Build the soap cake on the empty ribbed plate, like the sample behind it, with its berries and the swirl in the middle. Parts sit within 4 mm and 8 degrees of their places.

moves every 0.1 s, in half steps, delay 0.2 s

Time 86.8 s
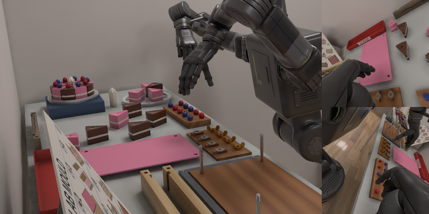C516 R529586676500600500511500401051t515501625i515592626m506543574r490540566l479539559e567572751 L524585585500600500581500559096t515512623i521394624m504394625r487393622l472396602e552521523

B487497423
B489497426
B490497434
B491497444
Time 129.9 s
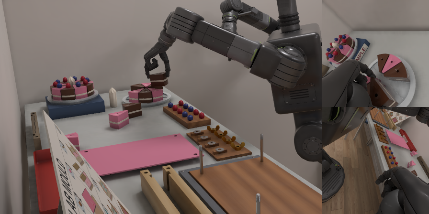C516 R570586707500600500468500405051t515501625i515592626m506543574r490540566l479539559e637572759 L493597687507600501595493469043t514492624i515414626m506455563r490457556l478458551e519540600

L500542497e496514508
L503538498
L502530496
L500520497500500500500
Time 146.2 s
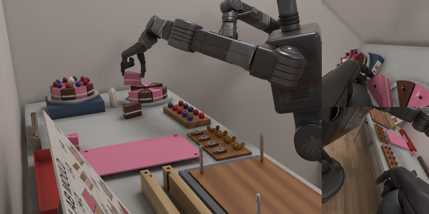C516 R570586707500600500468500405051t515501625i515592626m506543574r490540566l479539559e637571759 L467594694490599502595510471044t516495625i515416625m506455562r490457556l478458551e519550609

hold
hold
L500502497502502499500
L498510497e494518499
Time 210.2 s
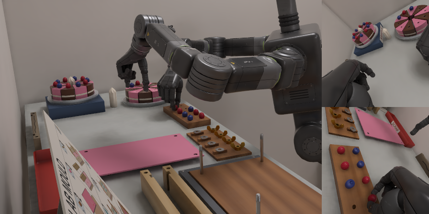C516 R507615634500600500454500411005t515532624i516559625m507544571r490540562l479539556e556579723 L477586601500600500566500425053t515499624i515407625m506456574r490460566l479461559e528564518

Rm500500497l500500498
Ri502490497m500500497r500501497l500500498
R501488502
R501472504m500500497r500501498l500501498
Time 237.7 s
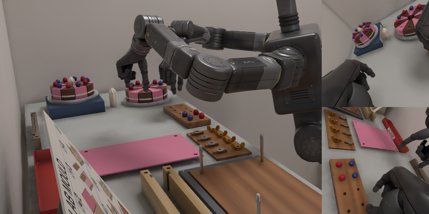C516 R511599630500600501454501411016t515525624i515569626m506543574r490540566l479539560e554568720 L477586601500600500566500425053t515499624i515407625m506456574r490460566l479461559e528564518

R512536456
R506518485
hold
hold
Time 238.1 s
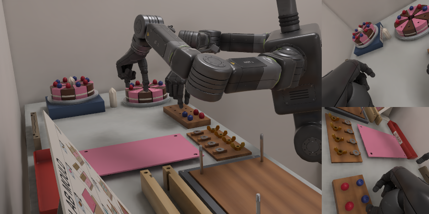C516 R515607614500600501454501411016t515525624i515569626m506543574r490540566l479539560e548570709 L477586601500600500566500425053t515499624i515407625m506456574r490460566l479461559e528564519

R501498502
hold
R501502502
R504510502
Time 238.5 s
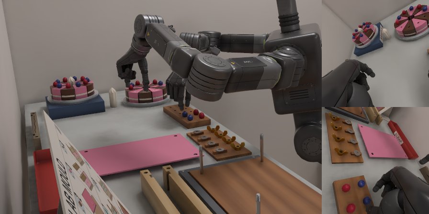C516 R515608613500600500454500411016t515525624i515569626m506543574r490540566l479539560e548571709 L477586601500600500566500425053t515499624i515407625m506456574r490460566l479461559e528564519

R504520502
R504526502
R501524502
R503520500
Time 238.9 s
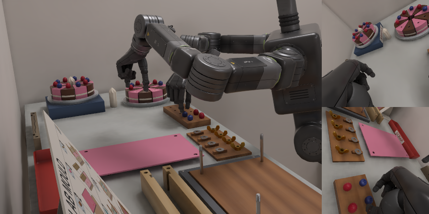C516 R515611613500600500454500411016t515525624i515569626m506543574r490540566l479539560e548572709 L477586601500600500566500425053t515499624i515407625m506456574r490460566l479461559e528564519

R503512500
hold
hold
Rt500502500i500497500
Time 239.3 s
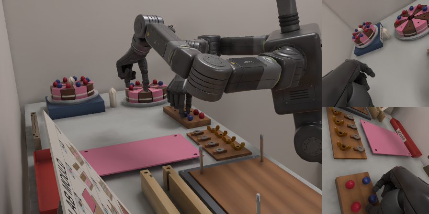C516 R515615613500600500454500411016t515525624i515569626m506543574r490540566l479539560e548574709 L477586601500600500566500425053t515499624i515407625m506456574r490460566l479461559e528564519

Rt500505500i500495500
Ri500495500
Rt500504500i500494500
Rt500503500i500494500
Rt500503500i500494500
Rt500503500i501494500
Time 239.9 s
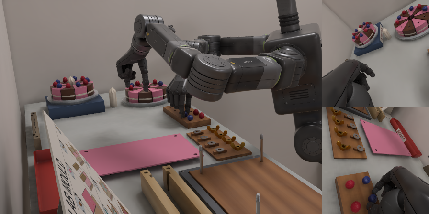C516 R515615613500600500454500411009t515530624i515564626m506543574r490540566l479539560e548574709 L477586601500600500566500425053t515499624i515407625m506456574r490460566l479461559e528564519

Ri501496498
Rt500507498i501492497m500500498r500500498l500500498
Rt501512496i502489496m500500497r500500497l501500497
Ri501490497
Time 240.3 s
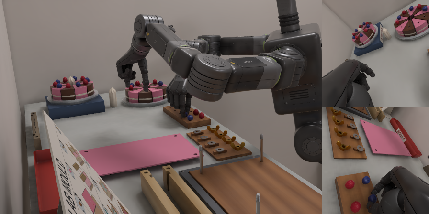C516 R515615613500600500454500411006t515531625i516560626m506543574r490540566l479539560e548574709 L477586601500600500566500425053t515499624i515407625m506456574r490460566l479461559e528564519

Rt501512497i502489497m500500497r500500497l501501497
Rt501511497m500500497r500500497
Ri502488496m500500497l501500498
Rm500500497r500500497l500500498
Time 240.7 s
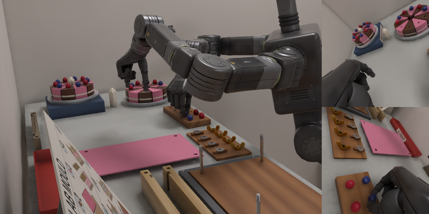C516 R515615613500600500454500411005t515532624i516560626m506544571r490540563l479539556e548574709 L477586601500600500566500425053t515499624i515407625m506456574r490460566l479461559e528564519

hold
R503494500m500500497r500501497l500500498
R503484500
R498462507m500500497l500501498
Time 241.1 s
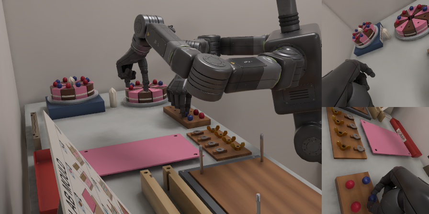C516 R515615613500600500454500411005t515532624i516559626m506544567r490540559l479540554e548574709 L477586601500600500566500425053t515499624i515407625m506456574r490460566l479461559e528564519

R490436520r499501498
R473422545
R456426572m500501498r499501499l500501499e517470532
R440444597e521484542
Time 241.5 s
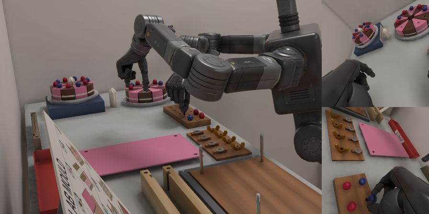C516 R514609614500600500454500411005t515532624i516559626m507544564r490541557l479540552e549572710 L477586601500600500566500425053t515499624i515407625m506456574r490460566l479461559e528564519

R431468608r500502499e521498542
R429488612e520512537 Le502494499
R427498614e517514530
R427498614e513512520
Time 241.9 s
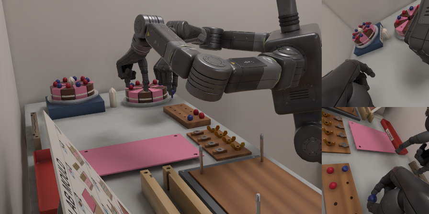C516 R503598630500600500454500411005t515532624i516559626m507545562r490542556l478541551e552568717 L477586602500600500566500425053t515499624i515407625m506456574r490460566l479461559e528564519

R427498614e507510512
R427498614e502506503
R426498615e495500494
R431498608e490494483
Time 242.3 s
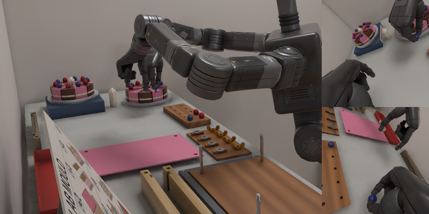C516 R489598651500600500454500411005t515532624i516559626m507545562r490543556l478541551e555570722 L477586601500600500566500425053t515499624i515407625m506456574r490460566l479461559e528563518

R438498598e485490474
R454496576
R471496549
R488498524
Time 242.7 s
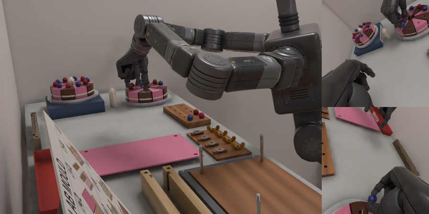C516 R475598672501600500454500411005t515532624i516559626m507545562r490543556l478541551e554570720 L477586602500600500566500425053t515499624i515407625m506456574r490460566l479461559e528563518

R497498510
hold
hold
R502506499
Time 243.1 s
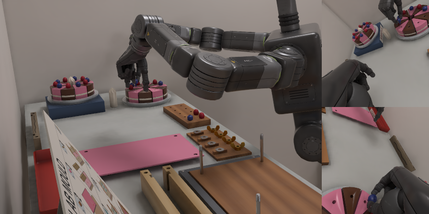C516 R471598679500600500454500411005t515532624i516559626m507545562r490543556l478541551e552569717 L477586601500600500566500425053t515499624i515407625m506456574r490460566l479461559e528563518

R500514497
R500520497
R502518499
R503514500
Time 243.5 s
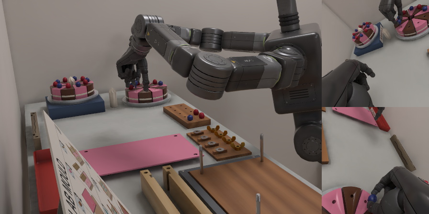C516 R470600678500600500454500411005t515532624i516559626m507545562r490543556l478541551e552569717 L477586601500600500566500425053t515499624i515407625m506456574r490460566l479461559e528563518

R504510502
R504508502
R504506502
R503504500
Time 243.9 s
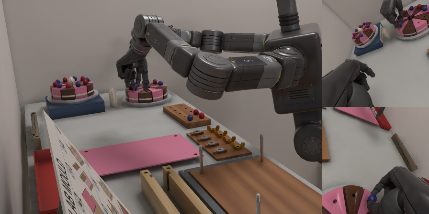C516 R470603678500600500454500411005t515532624i516559626m507545562r490543556l478541551e552571717 L477586601500600500566500425053t515499624i515407625m506456574r490460566l479461559e528563518

hold
hold
hold
R503502500
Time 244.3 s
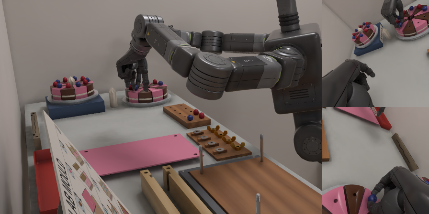C516 R470604678500600500454500411005t515532624i516559626m507545562r490543556l478541551e552572717 L477586601500600500566500425053t515499624i515407625m506456574r490460566l479461559e528563518

R503508500t502511497i501489497
R503508500
R502506503t501509498i501492498
Rt500503499i500497499
Rt499499500i500500499
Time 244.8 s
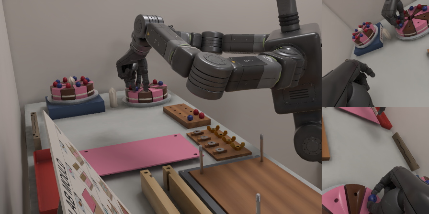C516 R470605678500600500454500411005t516532624i516559626m507545562r490543556l478541551e552573717 L477586601500600500566500425053t515499624i515407625m506456574r490460566l479461559e528563518

R503498500t500499500i500501500
Rt500498500i500502500
Rt500498500i500502500
Rt500494500i500507500m500500502r500499501l500499501
Rm500500504r500499502l501497503
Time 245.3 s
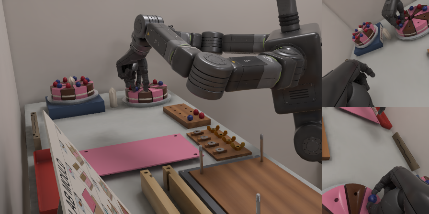C516 R470605678500600500454500411008t515530624i515561626m507545562r490543556l478541551e552573717 L477586601500600500566500425053t515499624i515407625m506456574r490460566l479461559e528563518

Rt500497500m500497506r500498506l500499504
Rm500498508r500499504l500499503
Rt500501500m500498505r500499506l500500506
Rr500499505
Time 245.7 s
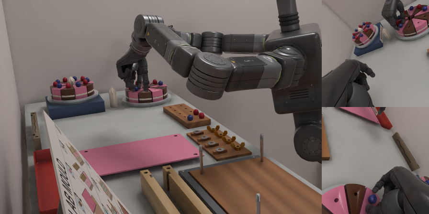C516 R470605678500600500454500411016t515524624i516568626m507544566r490542558l478539553e552573717 L477586601500600500566500425053t515499624i515407625m506456574r490460566l479461559e528563518

Rm500500502
Rr500500502
Rr500500501l501500501
R503488500m500501501
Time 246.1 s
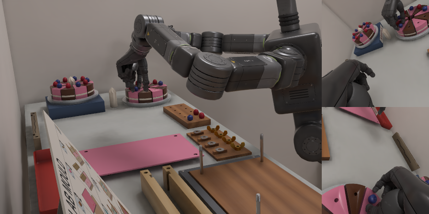C516 R470605678500600500454500411015t515525624i516568626m507542572r490540565l478539559e552573717 L477586601500600500566500425053t515499624i515407625m506456574r490460566l479461559e528563518

R504478499m500501501
R513470490498498501500
R525470477500496500500i500501499m499501501
R547478450500494500500e511496522
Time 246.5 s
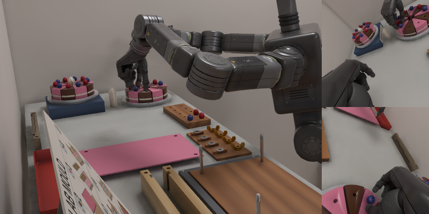C516 R471603678500600500454500411015t515525624i516568626m507543573r490540566l479539560e552572717 L477586601500600500566500425053t515499624i515407625m506456574r490460566l479461559e528563518

R568488424500490500500e516502528
R587498406500488500500e516510528
R594496398497488500500e511510519
R594498395499488498500e506506508
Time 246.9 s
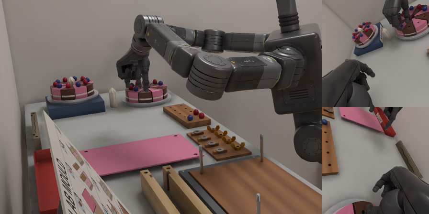C516 R480600667500600500458500409016t515525624i516569625m506544574r490540566l479539560e554571721 L477586601500600500566500425053t515499624i515407625m506456574r490460566l479461559e528563518

R594498395499486498500e499502498
R594500395500486500500e493500490
R596498394500486500500e489498481
R594498395500488500500e483494470
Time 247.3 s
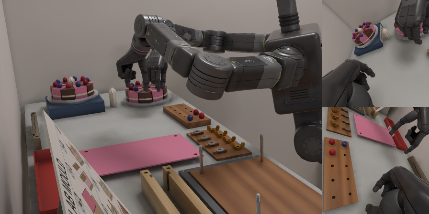C516 R498600647500600500466500406016t515525624i516569625m506544574r490540566l479539560e556572724 L477586601500600500566500425053t515499624i515407625m506456574r490460566l479461559e528563518

R594502398499488498500e481494467
R587520403497488500500e478502464
R577536416497488500500
R554538442
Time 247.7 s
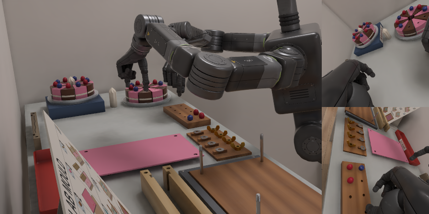C516 R515601627500600501474500404016t515525624i516569625m506544574r490540566l479539560e553571719 L477586601500600500566500425053t515499624i515407625m506456574r490460566l479461559e528563518

R533530468500496500500
R516516488
hold
R503500500
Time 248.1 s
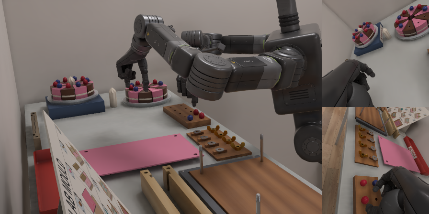C516 R524607617500600500478500402016t515525624i516569625m506544574r490540566l479539560e550573714 L477586601500600500566500425053t515499624i515407625m506456574r490460566l479461559e528563518

hold
hold
R501506502
R502516503
R502526503
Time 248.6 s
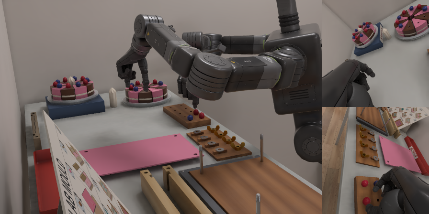C516 R525608616500600500478500402016t515525624i516569625m506544574r490540566l479539560e550574714 L477586601500600500566500425053t515499624i515407625m506456574r490460566l479461559e528563518

R502528503
R503524500
R503516500
R503508500
